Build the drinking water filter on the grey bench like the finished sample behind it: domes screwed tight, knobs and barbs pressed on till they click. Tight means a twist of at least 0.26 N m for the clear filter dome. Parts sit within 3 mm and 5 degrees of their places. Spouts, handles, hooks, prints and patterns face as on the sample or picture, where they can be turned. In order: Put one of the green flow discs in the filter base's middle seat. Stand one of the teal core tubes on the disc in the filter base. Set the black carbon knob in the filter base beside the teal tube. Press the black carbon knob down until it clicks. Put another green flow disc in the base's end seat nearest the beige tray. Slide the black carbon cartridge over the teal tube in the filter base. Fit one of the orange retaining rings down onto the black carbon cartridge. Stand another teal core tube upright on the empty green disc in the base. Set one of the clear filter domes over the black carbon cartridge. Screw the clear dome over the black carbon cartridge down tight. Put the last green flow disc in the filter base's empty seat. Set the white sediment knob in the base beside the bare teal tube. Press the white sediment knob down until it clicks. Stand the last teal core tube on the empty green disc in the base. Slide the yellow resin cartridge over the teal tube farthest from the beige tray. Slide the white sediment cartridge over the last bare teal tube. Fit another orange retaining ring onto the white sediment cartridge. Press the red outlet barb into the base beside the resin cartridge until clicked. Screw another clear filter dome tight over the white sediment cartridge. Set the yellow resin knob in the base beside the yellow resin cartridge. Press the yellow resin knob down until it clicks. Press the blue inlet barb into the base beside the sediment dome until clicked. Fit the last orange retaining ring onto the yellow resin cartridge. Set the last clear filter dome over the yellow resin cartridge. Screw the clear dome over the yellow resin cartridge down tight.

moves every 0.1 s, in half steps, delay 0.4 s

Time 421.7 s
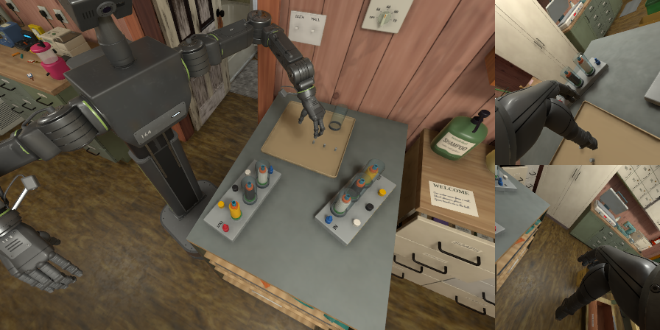C555 R402620280500600500575500434081t513490603i518589604m503590605r489590602l476588586e318605314 L555651401500600500440500580075t512505605i520417606m505417605r492466556l482467550e508600486

L599508603501466498500
L600508601501466498500
L600510601501466498500
L594520595501466498500
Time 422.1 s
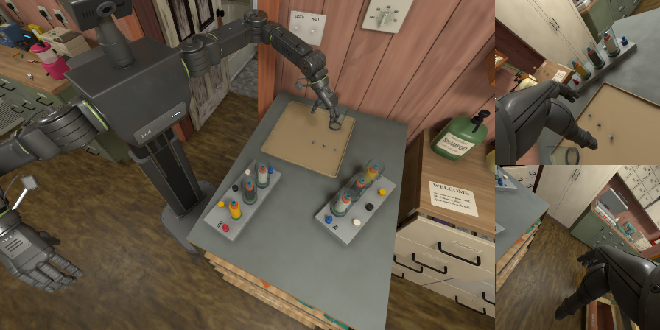C555 R402620280500600500575500434081t513490603i518589604m503590605r489590602l476588586e318605314 L571652417499600500426500567075t512505605i520417606m505417605r492466556l482467550e505600489

L586532586501468498500
L563544562501476498500
L539548540501482498500
L517536518
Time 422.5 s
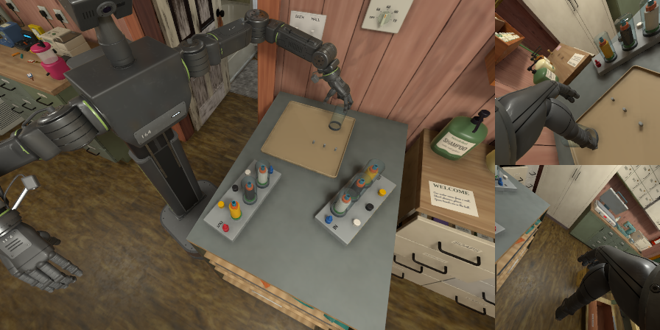C555 R402620280500600500575500434081t513490603i518589604m503590605r489590602l476588586e318605314 L587654434499600500415500552075t512505605i520417606m505417605r492466556l482467550e507600488

hold
hold
hold
L497500501
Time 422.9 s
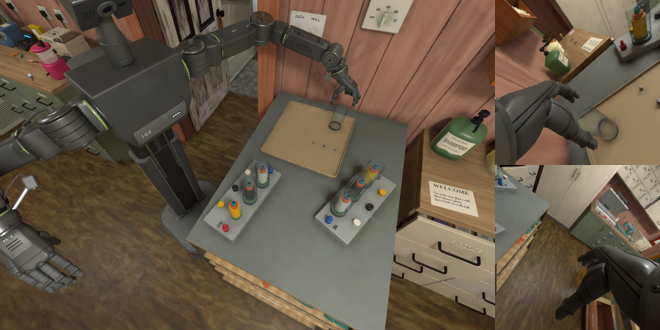C555 R402620280500600500575500434081t513490603i518589604m503590605r489590602l476588586e318605314 L599660446499600499408500539075t512505605i520417606m505417605r492466556l482467550e511601483

hold
hold
hold
hold
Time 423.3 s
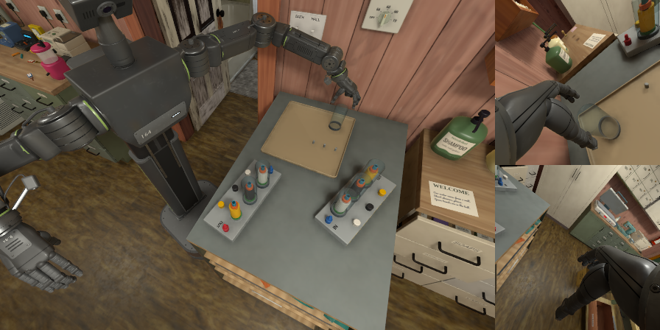C555 R402620280500600500575500434081t513490603i518589604m503590605r489590602l476588586e318605314 L600663446500600500407500537075t512505605i520417606m505417605r492466556l482467550e511601483

hold
L497498498
L495496497
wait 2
L497498501
hold
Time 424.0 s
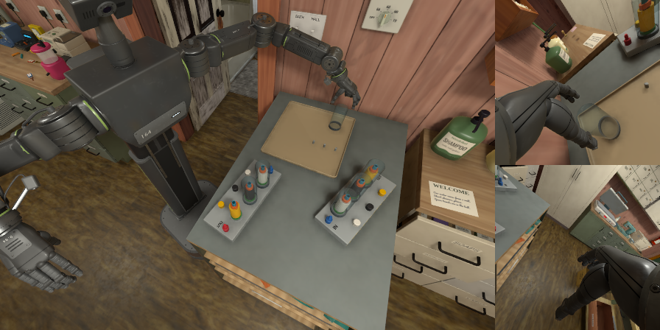C555 R402620280500600500575500434081t513490603i518589604m503590605r489590602l476588586e318605314 L600663446500600500407500537075t512505605i520417606m505417605r492466556l482467550e511601483

hold
L499516502t500496500i500504500m500505500
L499532502
L499542502i500504500m500505500
L499540502t500497500i500504500m500505500
L499526502t500497500m500505500
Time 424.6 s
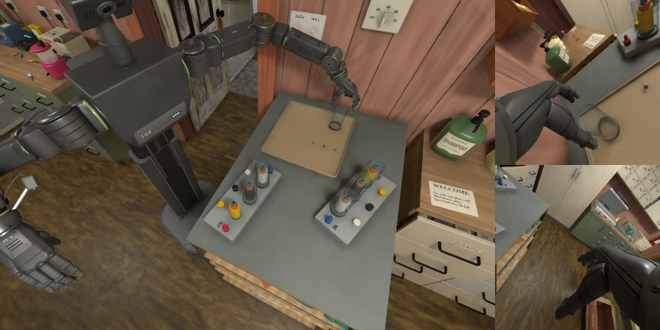C555 R402620280500600500575500434081t513490603i518589604m503590605r489590602l476588586e318605314 L600663446500600500407500537075t512505605i520417606m505417605r492466556l482467550e511601483

L497514501t500497500i500504500m500505500
Lt500497500i500503500m500505500
Lt500497500i500504500m500505500
Lt500497500i500504500m500505500
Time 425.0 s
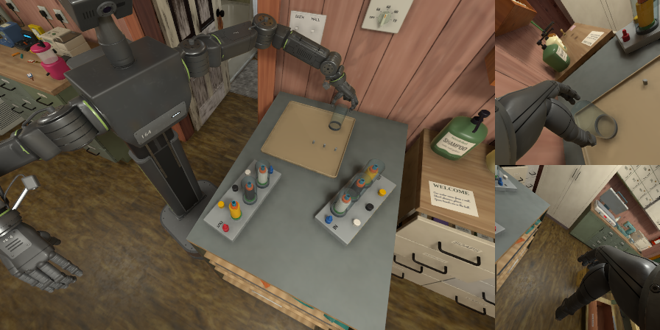C555 R402620280500600500575500434081t513490603i518589604m503590605r489590602l476588586e318605314 L600668446500600500407500537065t512500605i520422606m505423605r492466556l482467550e512602481

Lt500497500i500504500m500505500
Lt500502500i500504500m500499500
Li500504500m500499500
Li500504500
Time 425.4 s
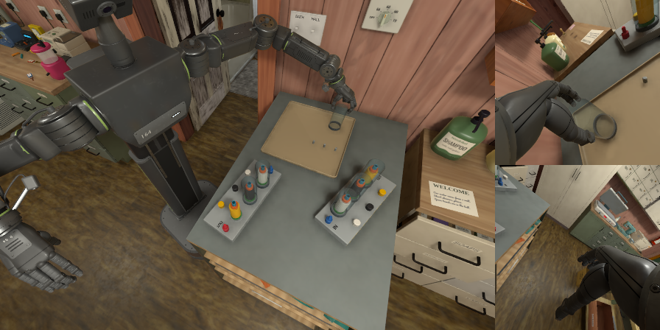C555 R402620280500600500575500434081t513490603i518589604m503590605r489590602l476588586e318605314 L600670446500600500407500537056t512497605i520427606m505429605r492466556l482467550e513602481

Lt501492500m500505499r500500499
L497484501t501482499i499506499m500509498r500500497l501500498
L497458501t501475498i499509499m500512498
L493424496500504500500i499510499
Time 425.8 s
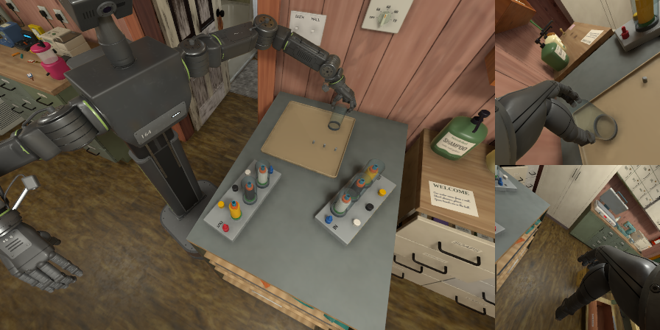C555 R402620280500600500575500434081t513490603i518589604m503590605r489590602l476588586e318605314 L600670446500600500407500537055t512498605i520432606m505430605r492466556l482467550e513602481

L485392486500508500500t501476497i499513498m500513497r500500498l500500498
L468378471500512500500t501477497r500500498
L449380453500514500500r500500498l500500498
L432396435500516500500
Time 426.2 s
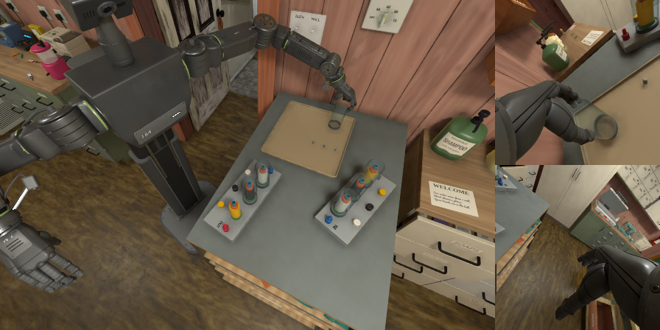C555 R402620280500600500575500434081t513490603i518589604m503590605r489590602l476588586e318605314 L600667446500600500407500537050t513495605i520432606m505432605r492466553l482467548e512602482

L417414421500516500500t502476497m499512497r500500498l501499498
L409432411500518500500
L400446406500518500500
L398458402499518502500r500499498l500500498
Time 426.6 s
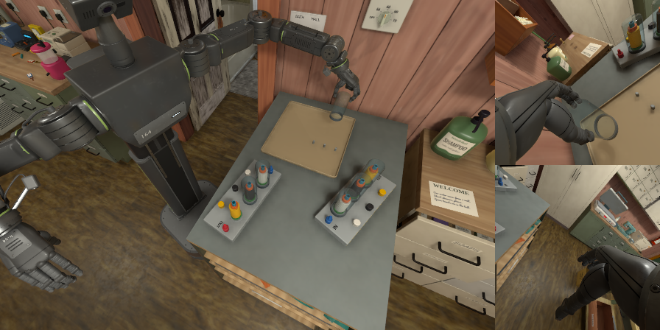C555 R402620280500600500575500434081t513490603i518589604m503590605r489590602l476588586e318605314 L595649441500600500410500543050t512495605i520433605m506433605r492466551l482467546e509600486

L396468398499516502500
L396476398499516502500
L394482397499518502500
L394486397499518502500
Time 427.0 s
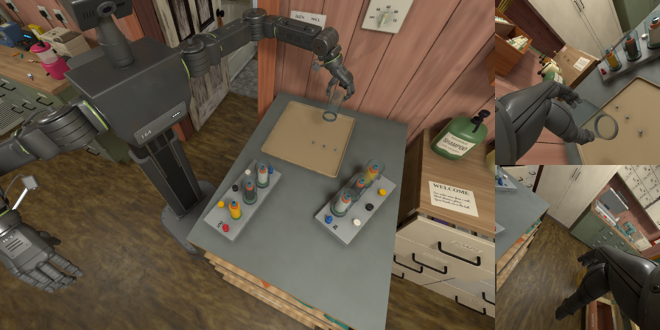C555 R402620280500600500575500434081t513490603i518589604m503590605r489590602l476588586e318605314 L581638427501600500414501551050t513495605i520433605m505433605r492466549l482466544e505599489

L392488396499518502500t501476497r500499499l500499500
L392488396499518502500
L392488396499516502500
Re498500499 L392488396499516502500e547492442
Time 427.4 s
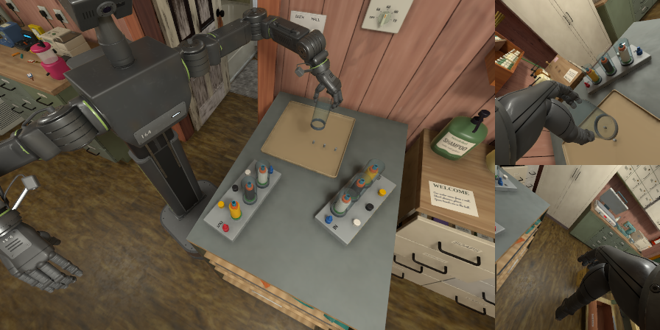C555 R402620280500600500575500434081t513490603i518589604m503590605r489590602l476588586e318605314 L565634411501600500419500558050t513495605i520433605m505433605r492465548l482466543e506598489

L394488397499516502500e551486433
L396488398499518502500
L395488400500518500500
L395488400500518500500
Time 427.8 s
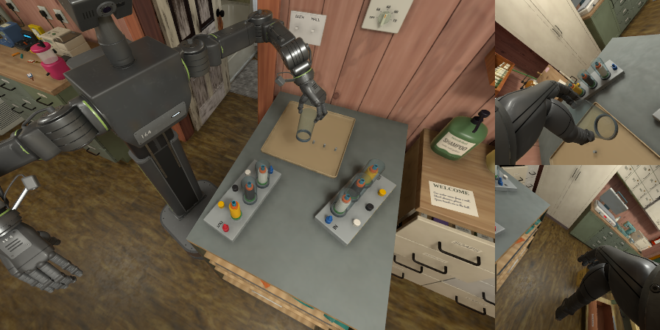C555 R402620280500600500575500434081t513490603i518589604m503590605r489590602l476588586e318605314 L548632394501600500424500565050t513495605i520433605m505433605r492464547l482465543e511598483

L393488399499518502500e549470389
L395488400499516502500e540446381
L395488400499516502500e530426375
L396486401500516500500e517412369
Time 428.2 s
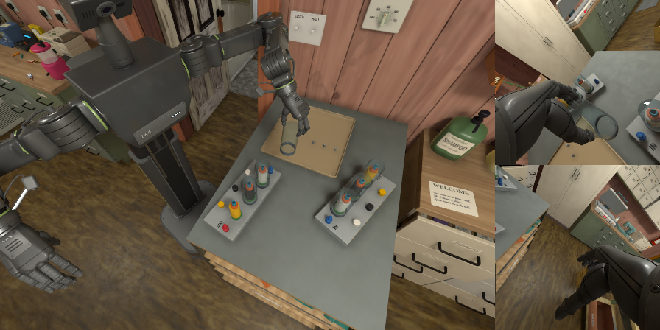C555 R402620279500600500575500434081t513490603i518589604m503590605r489590602l476588586e318605314 L531631377500600500431500572050t513495605i520433605m505433605r492464547l482465543e519596472

L396486401500516500500e501400365
L396488401500516500500e485396364
L396488401500516500500e474412362
L400492403499516502500e469438366
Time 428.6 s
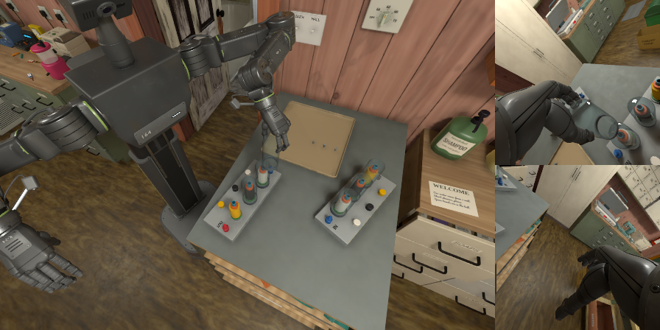C555 R402620279500600500575500434081t513490603i518589604m503590605r489590602l476588586e318605314 L515629361500600500438500578049t512495605i521433605m505434605r492464547l482465543e527589453

L400502406499516502500
L417516421497516501500
L441532447497512501500
L467536473
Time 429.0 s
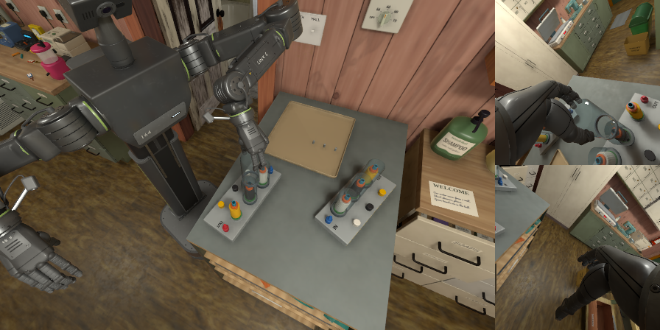C555 R402620279500600500575500434081t513490603i518589604m503590605r489590602l476588586e318605314 L498627344501600501445500583049t512495605i521433605m505434605r492464547l482465543e526573430

hold
L496512500
hold
hold
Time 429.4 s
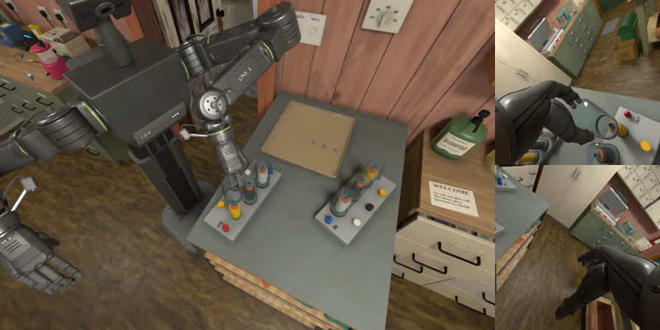C555 R402620279500600500575500434081t513490603i518589604m503590605r489590602l476588586e318605314 L485630331500600501452500587049t512495605i521433605m505434605r492464547l482465543e521569411

Lt500476497i498512498m501510497
hold
hold
hold
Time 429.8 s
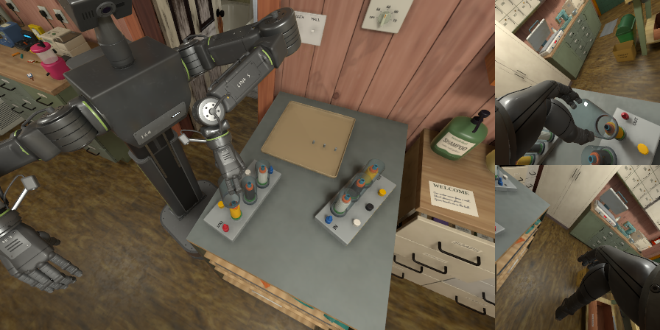C555 R402620279500600500575500434081t513490603i518589604m503590605r489590602l476588586e318605314 L485633331500600500452500588049t512495605i521433605m505434605r492464547l482465543e521571409

hold
hold
L501498506
Lt503476497
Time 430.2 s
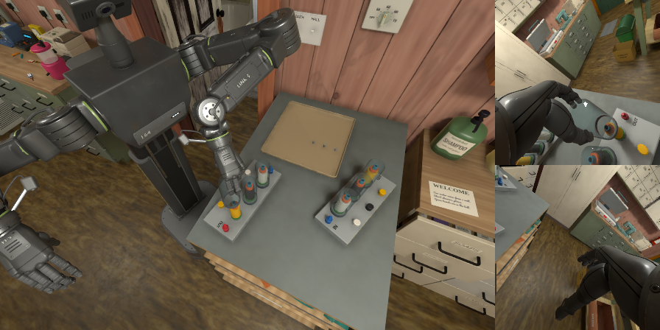C555 R402620279500600500575500434081t513490603i518589604m503590605r489590602l476588586e318605314 L485633330500600500452500588049t511495604i520433605m505433605r492464547l482465543e521572409

hold
L501498506
hold
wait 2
L503516502
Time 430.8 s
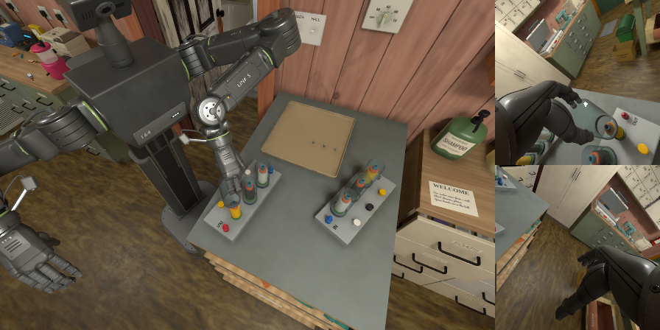C555 R402620279500600500575500434081t513490603i518589604m503590605r489590602l476588586e318605314 L485633331500600500452500588049t512495604i520433605m505433605r492464547l482465543e521572409

L509534501
L509558501
L506574501e506538483
L501590503
L498596503
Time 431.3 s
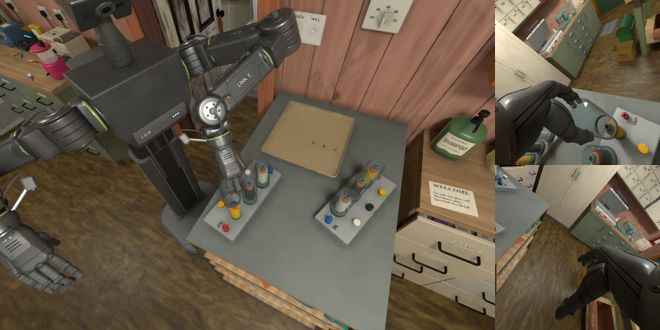C555 R402620279500600500575500434081t513490603i518589604m503590605r489590602l476588586e318605314 L485633331500600500452500588049t512495604i520432605m505433605r492464547l482465543e521572409

L498594503
L500588504
L500570504e504544486
L500550504500506500500e501528491
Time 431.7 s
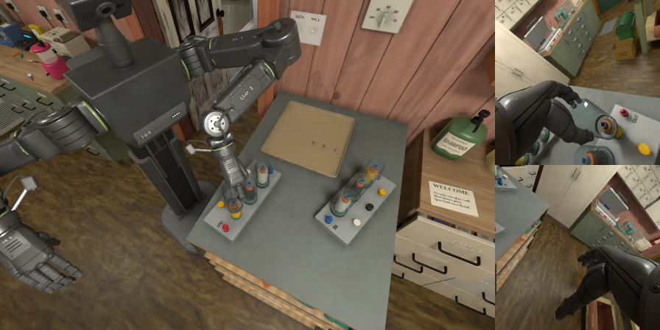C555 R402620279500600500575500434081t513490603i518589604m503590605r489590602l476588586e318605314 L486644331500600500452500588049t512495604i520432605m505433605r492464547l482465543e523578407

L501528503500532500500e508508514
L499512502500562500500e512492533
L500504504500584500500e513476543
L500502504500596500500
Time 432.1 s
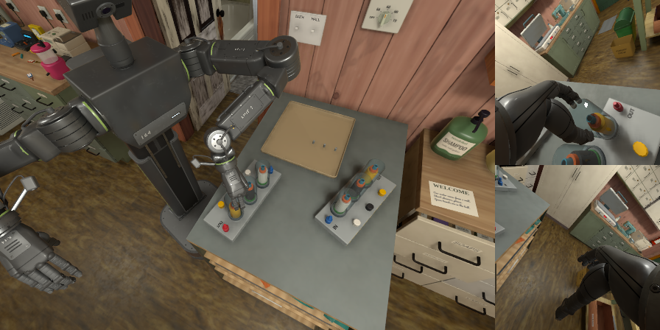C555 R402620279500600500575500434081t513490603i518589604m503590605r489590602l476588586e318605314 L486659331500600500452500588049t512495604i520432605m505433605r492464547l482465543e524588403

L500502507500600500500t503477497i498513498m500511498
L501502506499596502500e487444502
L502500504497568501500
L502500504496538502500t501480498i498516498m500513497
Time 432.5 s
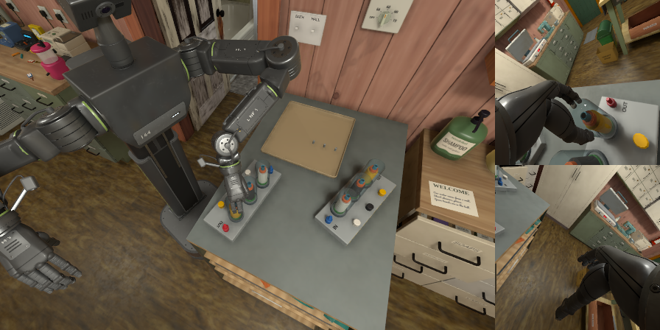C555 R402620279500600500575500434081t513490603i518589604m503590605r489590602l476588586e318605314 L486662330500600501476499597049t512495604i520432605m505433605r492464547l482465543e525587407

hold
hold
Lt499479498
hold
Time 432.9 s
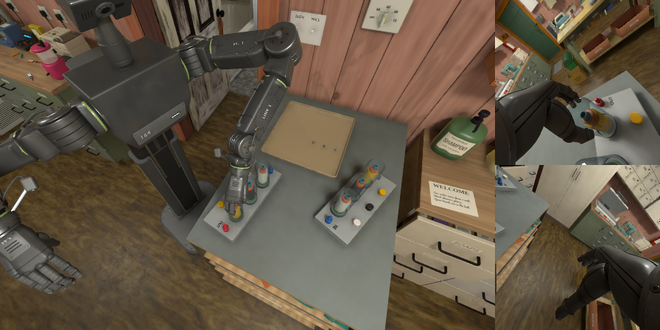C555 R402621279500600500575500434081t513490603i518589604m503590605r489590602l476588586e318605314 L486662330500600501528499596049t514493604i520430605m505432605r492464547l482465543e524579409

hold
Lt499489499i499508499m501506499e502506501
L501500506t501500500i500501500m500501500e503512502
Lt500501500i500499500m500499500e504510505
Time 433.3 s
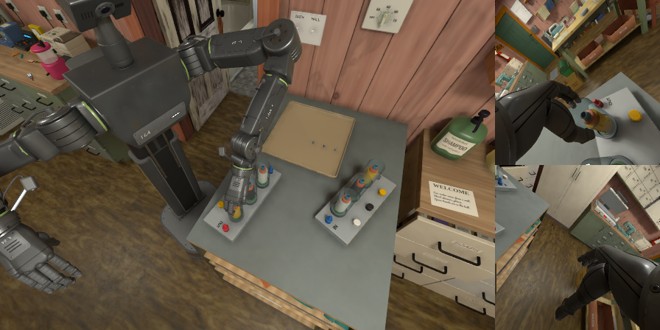C555 R402620279500600500575500434081t513490603i518589604m503590605r489590602l476588586e318605314 L486662330500600500534500594049t514494605i519431605m505433605r492464547l482465543e523578408

L501494506t500502500i500499500m500499500
L499472506492500498500t500502500i500499500m500499500e508506521
L495450504483500494500t500503500i499498500m500498500e513506536
L486448492475498492500t499505500i500494500m500492500r500500502l500501502
L483462478473498490500t499503500r500501503l501502503
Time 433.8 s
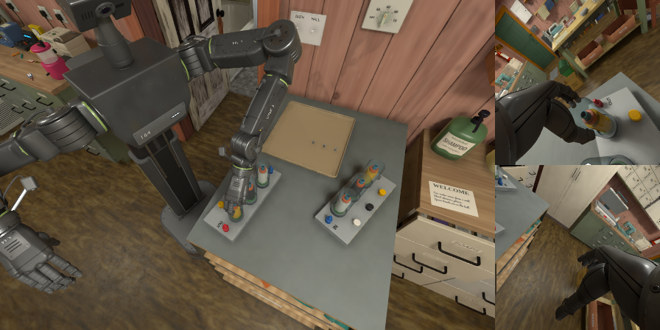C555 R402620279500600500575500434081t513490603i518589604m503590605r489590602l476588586e318605314 L486662330500600500534500594052t515495604i520429605m505431605r492464547l482465543e524579409

L486484477472498492500t499501500i500497500r500501506l500501503
L496500483472496492500t499500500m501499500r500501505
L517504487480486495500l500500501
L535504484488476497500l500500501
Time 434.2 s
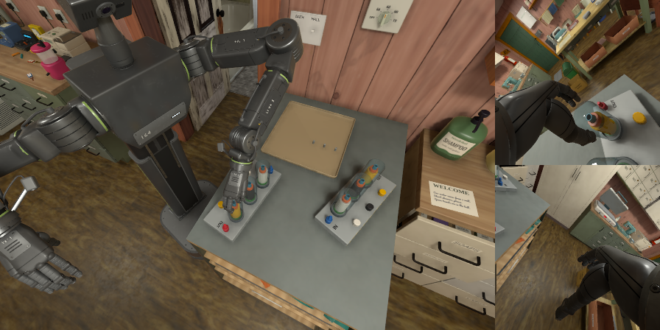C555 R402620279500600500575500434081t513490603i518589604m503590605r489590602l476588586e318605314 L485657330502600493534506594059t514498605i519426605m505427605r492464547l482465543e525580413

L538504469494468499500t499499500r500500502l500500501
L530506455498464499500l500500501
L510506450498462499500t499499500l500500501
L492506453498462499500t499498500l501501503
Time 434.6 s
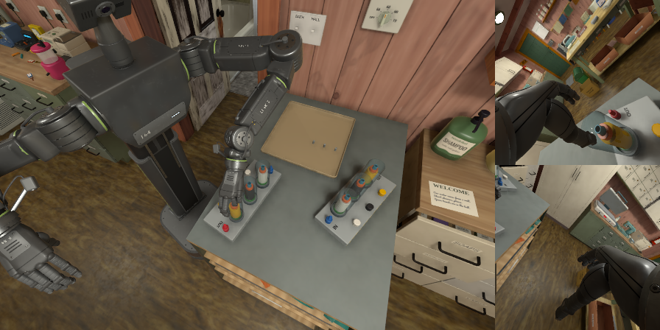C555 R402620279500600500575500434081t513490603i518589604m503590605r489590602l476588586e318605314 L484655326507598479532518593065t513500604i519422605m505422605r492466553l482466546e528589415

L473506467498462499500e481530439
L461506483497464501500t502496501e481528444
L455504505497474501500e485520460
L455504524497484501500t506498501e492516479
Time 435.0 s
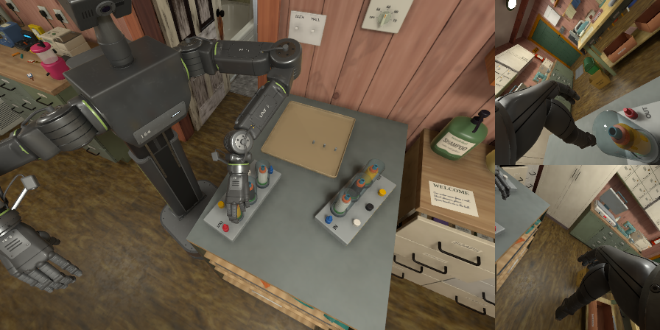C555 R402620279500600500575500434081t513490603i518589604m503590605r489590602l476588586e318605314 L489655320512597479514519597066t512501604i519422605m506422605r492466555l482466547e527594412

L467504543t507500500
L481504554t507502500
L502506558t506503500
L520506555t505505500
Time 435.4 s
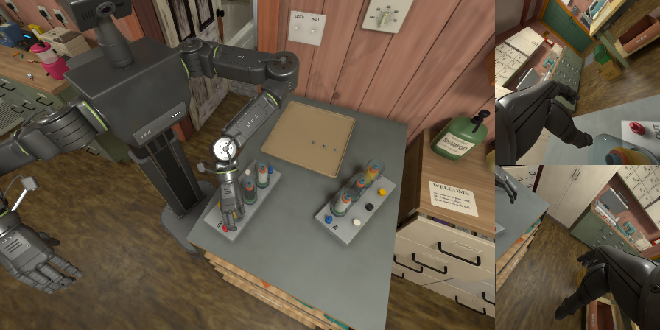C555 R402620279500600500575500434081t513490603i518589604m503590605r489590602l476588586e318605314 L485655316516597482495519598062t508497604i519422605m506422605r492466555l482467550e524597403

L537506539t503506500
L549508523t501506500
L553508502t499506500
L551508482t498505500e503490511
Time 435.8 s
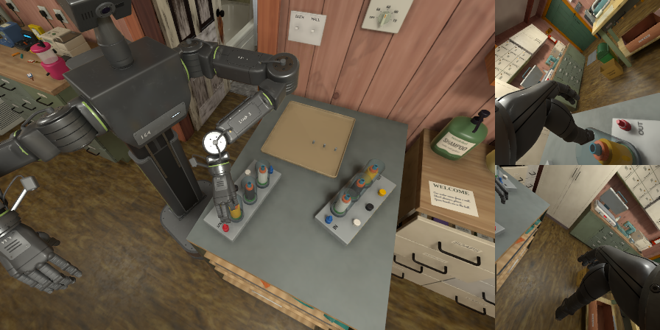C555 R402620279500600500575500434081t513490603i518589604m503590605r489590602l476588586e318605314 L481655322517597481492520598059t514494605i519422605m506422605r492466555l482467550e525599405

L538508465t497503500
L521508454t497501500
L500508451t497498500
L481508455t498496500
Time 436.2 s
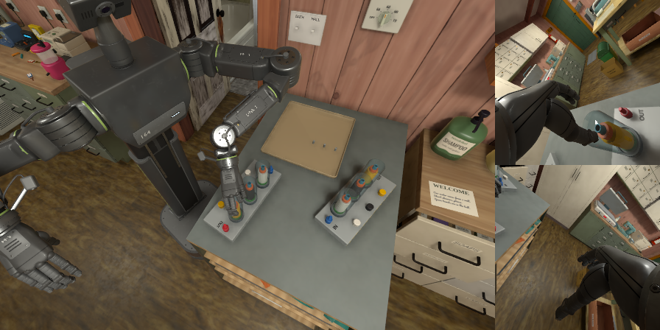C555 R402620280500600500575500434081t513490603i518589604m503590605r489590602l476588586e318605314 L487655327516597481492520598064t517499605i519422605m506422605r492466555l482467550e528598413

L463506468t500494500
L451506484t503493501
L446504504t505494501
L448504524t506496501
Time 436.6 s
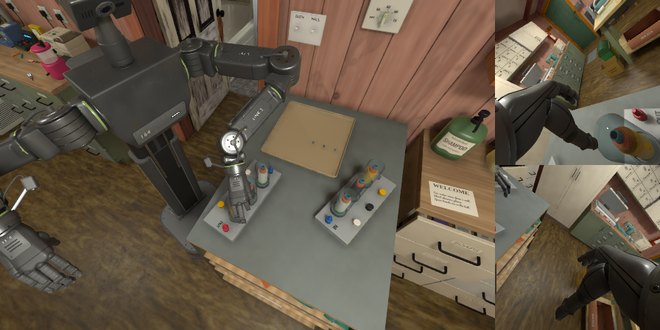C555 R402620279500600500575500434081t513490603i518589604m503590605r489590602l476588586e318605314 L491655320516597482492519598070t512505604i519422605m506422605r492466555l482467550e527597409

L462504543t507498501e501506503
L479504553t507500501e509502520
L500506557t507502500e514498534
L520506552t506504500
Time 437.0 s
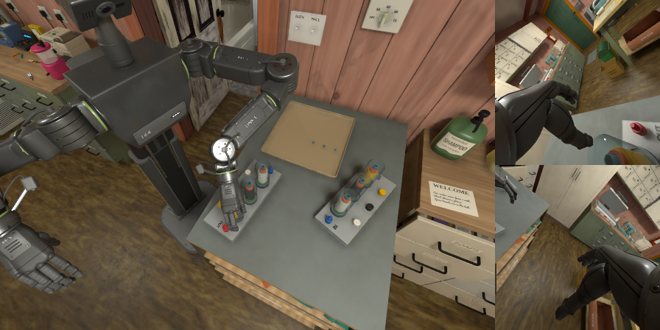C555 R402620279500600500575500434081t513490603i518589604m503590605r489590602l476588586e318605314 L485656316517597482492520598063t508498604i519422605m506422605r492466555l482467550e524598403

L536506541t504506500
L548508525t502507500
L553508505t500507499
L552508485t498506499
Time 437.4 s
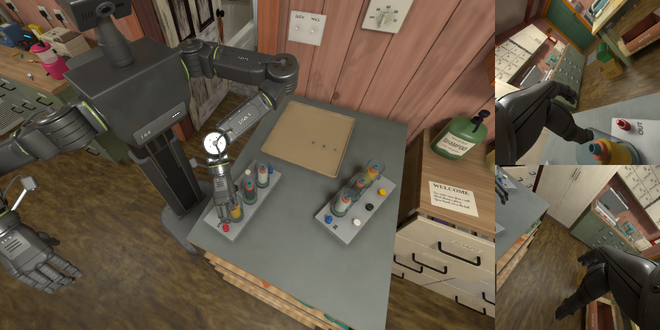C555 R402620279500600500575500434081t513490603i518589604m503590605r489590602l476588586e318605314 L481656322517597481492520598058t513494605i519422605m506422605r492466555l482467550e525599405

L540508466t497504499
L524508454t496502500
L501508452
L482508454t498498501e484504450
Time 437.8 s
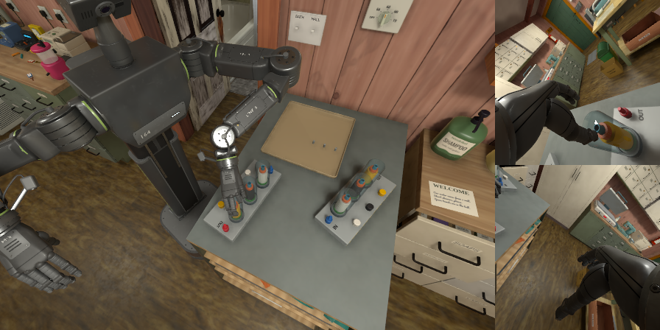C555 R402620280500600500575500434081t513490603i518589604m503590605r489590602l476588586e318605314 L487656327516597481492520598063t517498605i519422605m506422605r492466555l482467550e528598412

L463506465t500496501
L450506481t503495501
L447506503t505494501
L449506522t507496501
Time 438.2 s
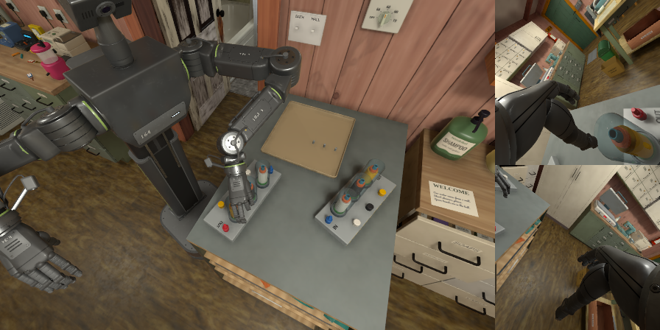C555 R402620279500600500575500434081t513490603i518589604m503590605r489590602l476588586e318605314 L492656320516597482492519598069t512504604i519422605m506422605r492466555l482467550e527598410

L466506540t508498501
L482506548
L497506540t508502500
hold
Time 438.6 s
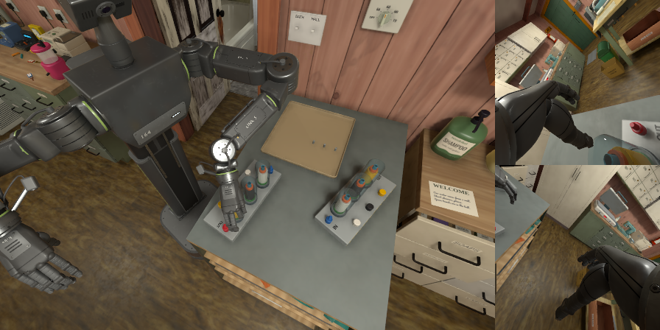C555 R402620279500600500575500434081t513490603i518589604m503590605r489590602l476588586e318605314 L485656316517597482492519598064t508499604i519422605m506422605r492466555l482467550e524598402

Lt504505499
Lt503506499
Lt503506500
hold
